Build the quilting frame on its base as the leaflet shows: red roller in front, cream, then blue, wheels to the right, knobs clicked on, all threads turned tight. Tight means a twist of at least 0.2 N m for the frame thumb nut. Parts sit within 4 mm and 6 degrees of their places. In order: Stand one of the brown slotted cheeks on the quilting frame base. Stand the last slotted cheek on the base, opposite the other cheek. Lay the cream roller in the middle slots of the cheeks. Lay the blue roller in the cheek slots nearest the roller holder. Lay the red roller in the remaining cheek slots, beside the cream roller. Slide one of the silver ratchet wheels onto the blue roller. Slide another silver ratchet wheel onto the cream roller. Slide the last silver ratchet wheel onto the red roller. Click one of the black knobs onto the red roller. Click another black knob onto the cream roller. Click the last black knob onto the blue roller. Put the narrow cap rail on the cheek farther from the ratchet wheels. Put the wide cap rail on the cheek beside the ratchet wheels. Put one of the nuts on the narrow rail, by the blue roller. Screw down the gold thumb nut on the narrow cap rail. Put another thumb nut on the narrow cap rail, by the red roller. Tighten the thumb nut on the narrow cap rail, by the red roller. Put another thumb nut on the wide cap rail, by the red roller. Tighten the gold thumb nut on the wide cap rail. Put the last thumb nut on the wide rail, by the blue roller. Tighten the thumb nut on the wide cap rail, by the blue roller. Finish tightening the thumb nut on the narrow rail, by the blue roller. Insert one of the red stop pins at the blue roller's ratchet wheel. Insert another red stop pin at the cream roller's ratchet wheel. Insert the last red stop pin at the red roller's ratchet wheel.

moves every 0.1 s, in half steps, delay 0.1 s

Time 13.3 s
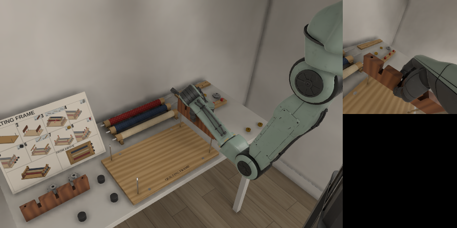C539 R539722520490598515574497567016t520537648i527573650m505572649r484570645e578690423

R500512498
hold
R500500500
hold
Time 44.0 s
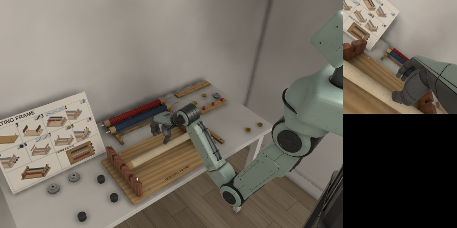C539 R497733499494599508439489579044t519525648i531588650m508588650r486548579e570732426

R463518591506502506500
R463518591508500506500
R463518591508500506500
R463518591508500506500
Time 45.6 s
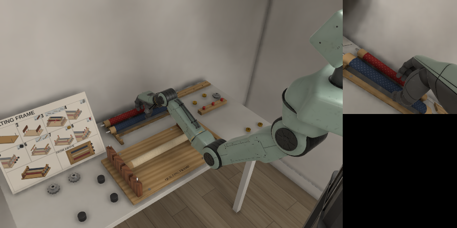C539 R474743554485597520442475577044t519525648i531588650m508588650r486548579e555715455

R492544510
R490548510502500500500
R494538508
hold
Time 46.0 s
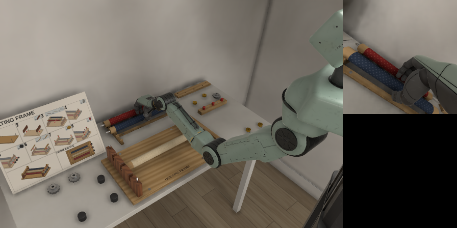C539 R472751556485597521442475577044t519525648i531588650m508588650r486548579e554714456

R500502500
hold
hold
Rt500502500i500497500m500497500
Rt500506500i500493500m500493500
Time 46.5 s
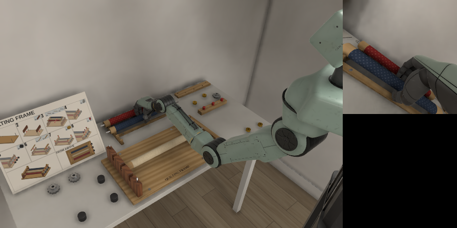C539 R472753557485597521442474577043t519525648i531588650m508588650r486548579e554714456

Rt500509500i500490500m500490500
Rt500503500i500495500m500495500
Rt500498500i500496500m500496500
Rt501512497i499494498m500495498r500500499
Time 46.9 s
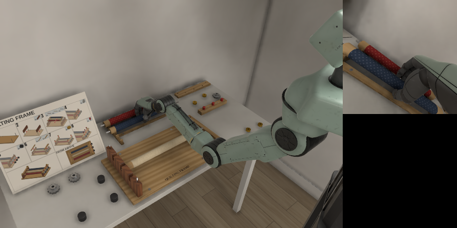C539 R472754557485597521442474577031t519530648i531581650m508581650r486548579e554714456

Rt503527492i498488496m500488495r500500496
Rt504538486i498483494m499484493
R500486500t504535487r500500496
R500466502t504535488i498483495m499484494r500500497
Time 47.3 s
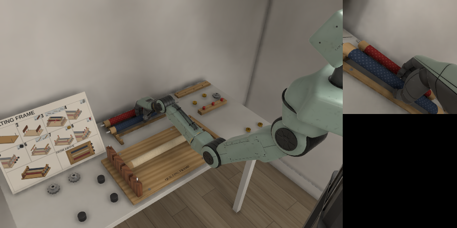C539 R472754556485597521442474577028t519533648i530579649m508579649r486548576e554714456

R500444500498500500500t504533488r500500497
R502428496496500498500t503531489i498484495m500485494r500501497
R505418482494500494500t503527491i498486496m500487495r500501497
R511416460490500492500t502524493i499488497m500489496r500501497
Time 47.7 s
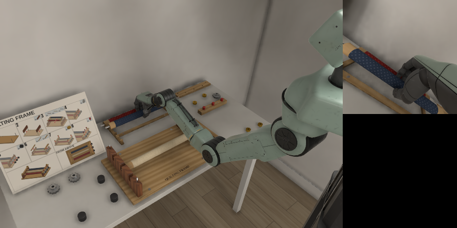C539 R472741556486597519442476578027t519533648i531579650m508579649r486549572e552712457

R520424437488500490500t502521494i499489497m500490496r500501497
R525436419488500490500t502519495i499490498m500491497
R529450409488500490500t502518496i499491498r500501498
R529462405488500490500t502517496m499492497r500502498
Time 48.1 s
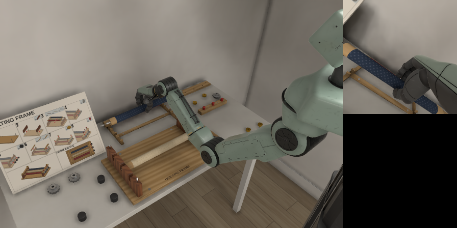C539 R477727543491599513441485579028t519532648i531579650m508579650r486550569e552713455

R531478403488500490500t502518495
R533492401488500490500t502517495
R531504401486498490500i499492498
R531514403486498490500
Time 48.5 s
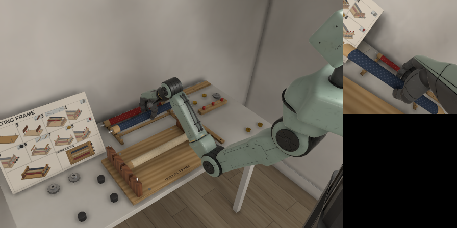C539 R484722522497600505440494580028t519532648i531579650m508579650r486552567e554719447

R525524421488500490500t502519495i499491497
R516536449490500492500t502520494i498490497m500491496
R507536474t502521494
R502526490496500496500t502522494m500490497
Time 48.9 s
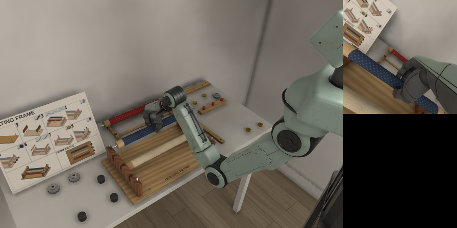C539 R490727505502600498440503580028t519532648i531579650m508579649r486552567e557724439

R500512498t502523493i499489497m499490496
R500504500t502524493i499488497m499489496
Rt502523493
hold
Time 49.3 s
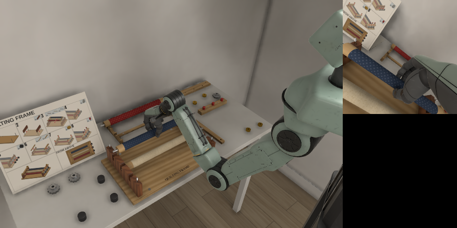C539 R490731504504600496440506580028t519532648i531579650m508579649r486552567e558725438

Rm500490496
R500504500498500502500
R498514500498500504500t502522494i499489497
R498522500
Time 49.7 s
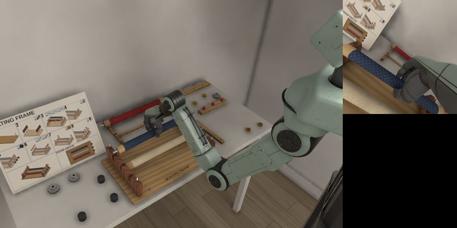C539 R490732504504600496440506580028t519532648i531579650m508579649r486552567e559725438

R500526500
R500528500
R502530500t502521494i498490497m499490497
R500528500t502520494m499491497
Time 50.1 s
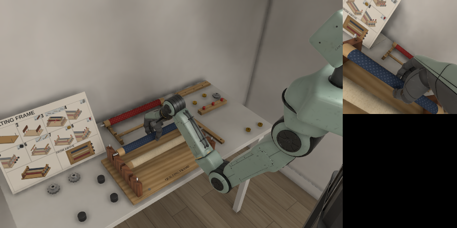C539 R490739504503600495440505580028t519532648i531579650m508579649r486552567e562727435

R500528500
R500522498i499490497
hold
hold
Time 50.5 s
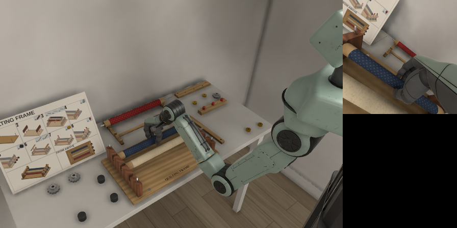C539 R490744504503600495440505580028t519532648i530579650m508580650r486552567e563728433

R500500500t502522494i499489497m500490496
hold
Rt501511497i499494498m500495498
R500502500t500500499i499500500m499500500
Rt500499500i500501500m500501500
R500500500498500500500i500501500m500501500
Rt500500501i500501500m500501500
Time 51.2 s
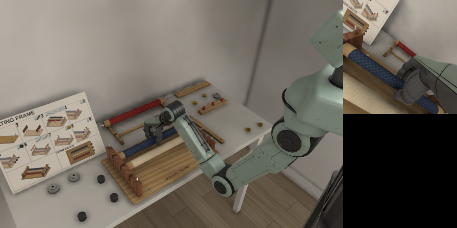C539 R489744504502600495440505580031t519531648i530580650m508581650r486552567e563728433

Rt500499500i500501500m500501500
Rt500496500i500505500m500505500r500500501
Rt500493500i500506500m500506500r500498506
Rt500495500
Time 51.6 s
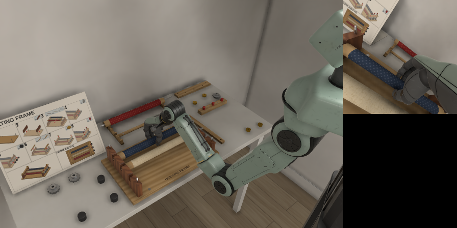C539 R490744504502600495440506580034t519529648i531582650m508583650r486552567e563728434

Rt500498500r500499506
Rr500499506
Rr500499506
R500488500
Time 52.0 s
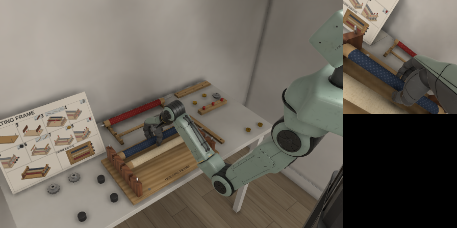C539 R490744504502600495440506580044t519524648i531587650m508587650r486550575e563728434

R500468502
R498450504502500502500r500500501
R498442508504500502500
R489456528506500504500
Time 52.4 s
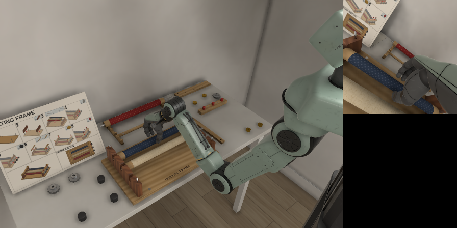C539 R489738504502600495440505580044t519525648i531587650m508587650r486549579e561727436

R476484563508500506500
R465506587510500506500
R463516597510500508500
R461520599512500510500
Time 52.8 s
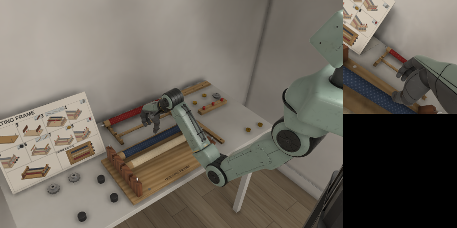C539 R483734519498600502440497580044t519525648i531587650m508588650r486549579e556721445

R463520599514500510500
R463520597514500510500
R461522597514502510500
R463522597514502510500
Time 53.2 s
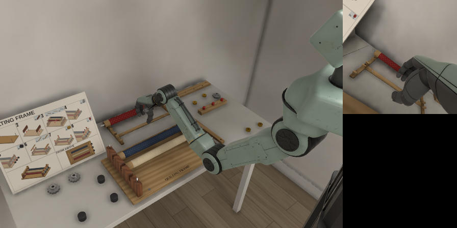C539 R476737539493599509440489579044t519525648i531587650m508588650r486549579e553716452

R465520593514500510500
R469518583512500510500
R474514569510500508500
R482510549508500506500
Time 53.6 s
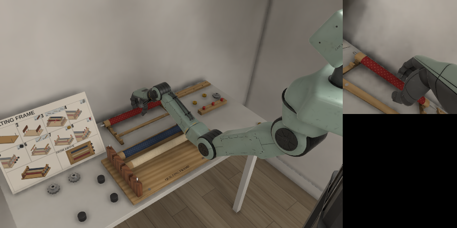C539 R467742559487598517441479578044t519525648i531587650m508588650r486549579e548706462

R491504522
hold
hold
hold
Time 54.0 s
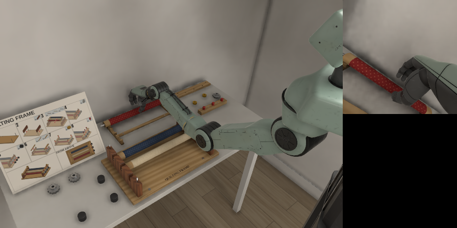C539 R465743566485597520442475577044t519525648i531587650m508588650r486549579e547702466

R496522506502500500500
R492544510
R492550512502502502500
R492544510
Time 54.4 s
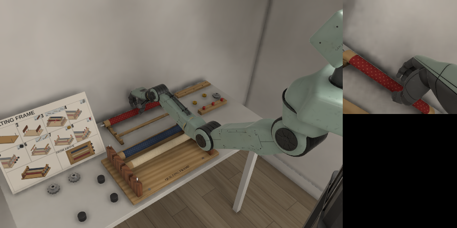C539 R464748567485597520442475577044t519525648i531587650m508588650r486549579e546701466

R496526504
R500508502
hold
R500500500
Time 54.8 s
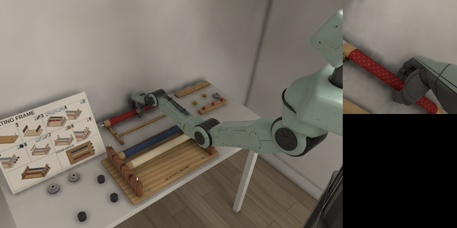C539 R463754569484596521442474577044t519525648i531587650m508588650r486549579e545699468

Rt500501500i500498500m500498500
Rt500505500i500495500m500495500
Rt500508500
Rt500504500i500495500m500495500
Rt500503500i500495500m500495500
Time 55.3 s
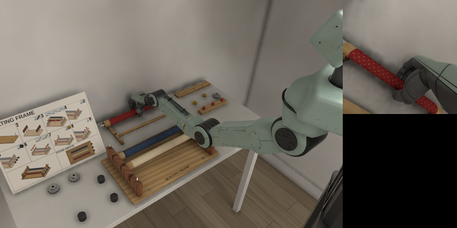C539 R463754569484596521442473577033t519531648i530582650m508583650r486549579e545699468

Rt500503500i500495500m500495500
Ri500500499m500501500
Rt501506499i500496499m500497499
Rt502520494i499490497m500490496r500500497
Rt503531489i498483495m499483493
R500496500i498483495r500500496
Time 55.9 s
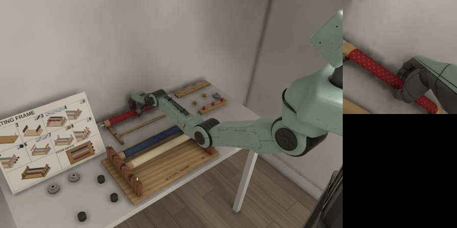C539 R463754569484596521442473577029t519533648i531581650m508581650r486549579e545699468

R500478500t503529490i498483495m499483494r500500497
R500456498m500484494r500500497
R504440492500500500500t503527491i498484496m500485495r500500497
R507434480t503525492i498486496m500487495r500501497
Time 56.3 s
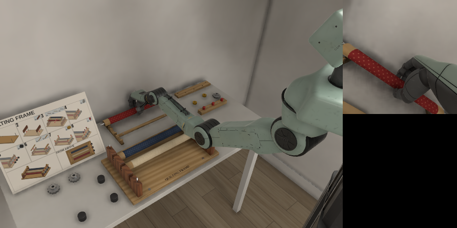C539 R463750568484596521442474577027t519533648i531579650m508580650r486549574e545699467

R515442461t502522494i498488497m499488496r500501497
R520454445498500498500t502520494i498489497m499490496r500501497
R524460435t502517496i499491498m499491497r500501497
R526456427t502516496m500492497r500501497
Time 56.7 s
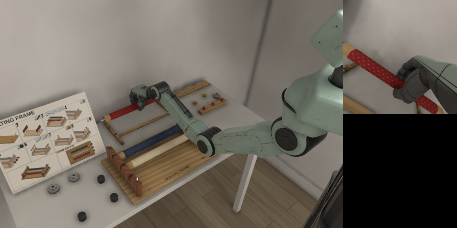C539 R466738561485597521443474578028t519532648i531579650m508580650r486550571e548707461

R529456421498498498500t502515496i499492498r500501498
R533456417496500498500t501515496m500493497
R537460413496500498500t501514496r500501499
R541468411496500496500
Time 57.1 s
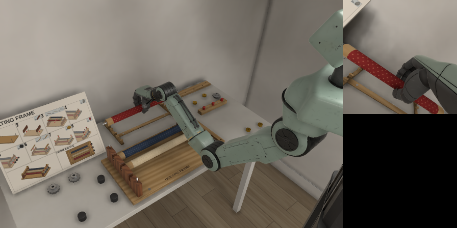C539 R474727541485597520443475578028t519532649i531579650m508579650r486551568e555718449

R543476408t502517496i499492498m500492498
R545484406t502520494i499491497m500491497
R549492408496498498500t502522494i499490497
R551500408m499490496
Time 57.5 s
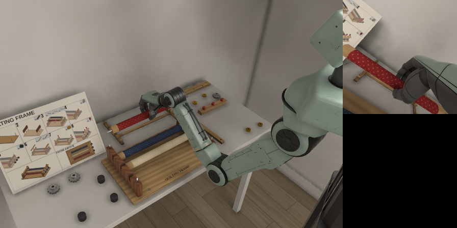C539 R483723524486597520442476578028t519532648i531579650m508579650r486552567e560725440

R551504408496500496500
R551506408
R551506410496500496500
R551506410
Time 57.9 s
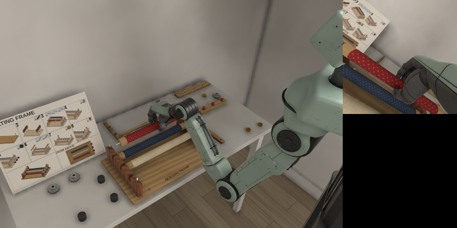C539 R494723504487597518442477578028t519532648i531579650m508579650r486552567e569732428

R553506410496500498500
R551506412
R545510422
R530524445496500496500
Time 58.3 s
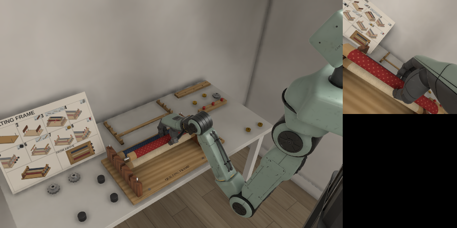C539 R507725482488598517442479579028t519532648i531579650m508579650r486552567e584737412

R515534469
R506528488
R502518496
hold
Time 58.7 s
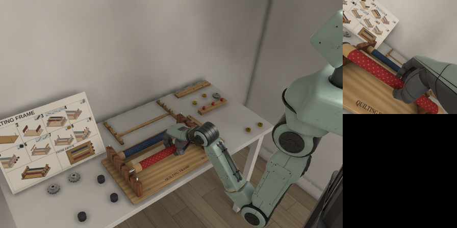C539 R511731476489598516442481579028t519532648i531579650m508579650r486552567e589738407

hold
R500500500
R498510502498498502500
R496518504
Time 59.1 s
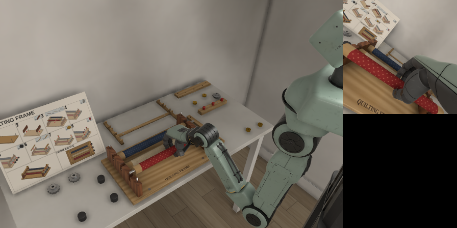C539 R511732476489598515442481579028t519532648i531579650m508579650r486552567e590738407

R498524504
R500526500
R500528500
R500528500
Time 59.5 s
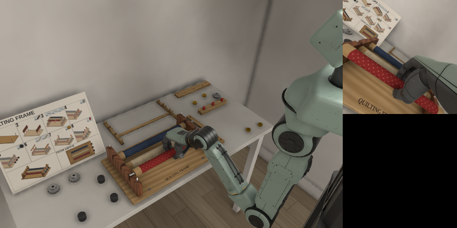C539 R510737477488598514441482579028t519532648i531579650m508579650r486552567e592738405

R502528500
R502526498
R500514498
R500504500
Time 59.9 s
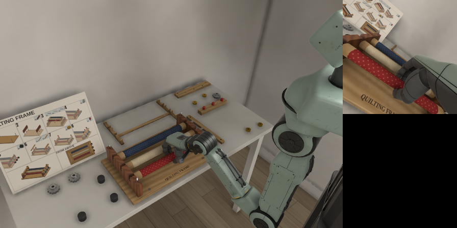C539 R510744477489598514441482579028t519532648i531579650m508579650r486552567e596738402

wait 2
R500502500t501516496i499492498m500493498
Rt500506499i500497499m500498499
Rt500499500i500501500m500501500
hold
Rt500499500i500501500
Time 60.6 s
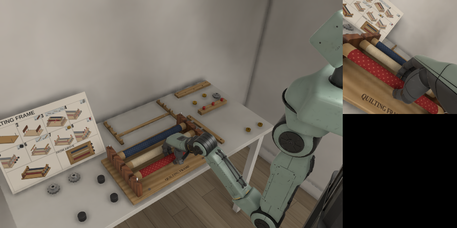C539 R510744477488598515441481579031t519530649i531580650m508580650r486552567e596738402

Rt500499500i500501500m500501500
Rt500497500i500503500m500503500
Rt500495500i500505500m500507500r500498504
Rt500496500m500505500r500497507
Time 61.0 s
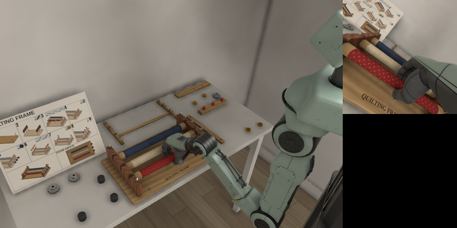C539 R510744477488598514441481579035t519528648i531582650m508583650r486552567e596738402

Ri500503500r500497509
R500496500r500498507
R502482498r500500505
R504468496r500500503
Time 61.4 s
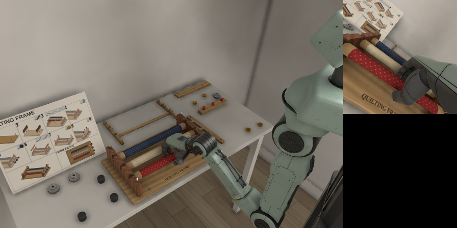C539 R510744477488598514441481579042t519526648i531586650m508587650r486548576e596738402

R504462494r500500502
R504464494
R502478496r500500501
R502492500500500500500
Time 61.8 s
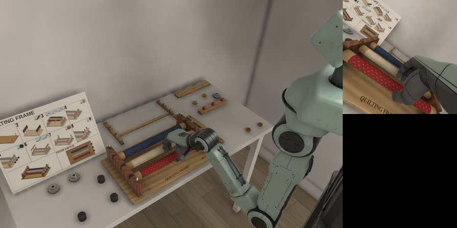C539 R511737475488598515441481579042t519525648i531586650m508587650r486548579e593738404

hold
R500500500
hold
Rt500496501i499506501m500495498
Rt500485502i496519502m499480485
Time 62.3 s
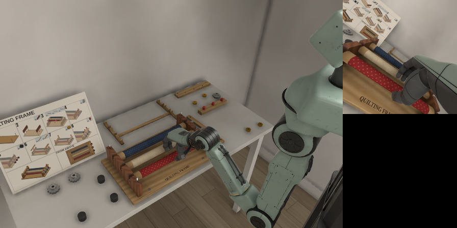C539 R511736475488598515441481579042t519525648i531586650m508587650r486548580e593738404

Rt500473501i493530501m499468463
Rt501471499i492530498m500472452
Rt501475497i493520496m501487462
Ri495509497m501497477
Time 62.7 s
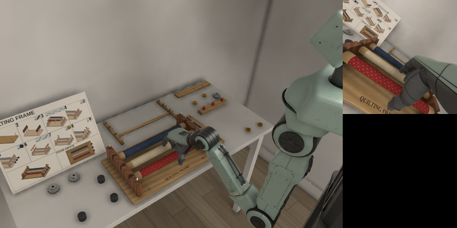C539 R511736475488598515441481579074t520494649i522622650m508552601r486548580e593738404

Rm500499489
Rm500500494
hold
R498498500t500502501i500493502
